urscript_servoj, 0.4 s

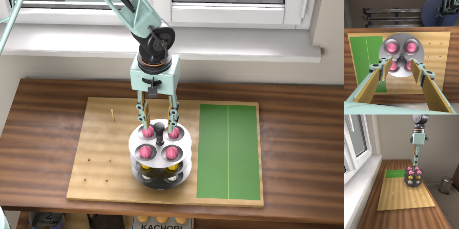R joints 52 30 122 0 27 136, 414 -492 259, 0 0 -100, 14 99 0, 60. Torso joints 227. Base. Camera -663 -647 1509, 66 7 -75, 8 -100 -2
servoj([0.9079, 0.5283, 2.1341, -0.0017, 0.4783, 2.3732])
rq_move(168)
set_torso([0.227])
set_base([0.000, 0.000, 0.0000])

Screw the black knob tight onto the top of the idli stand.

servoj([0.9075, 0.4100, 2.1304, -0.0014, 0.6003, 2.3733])
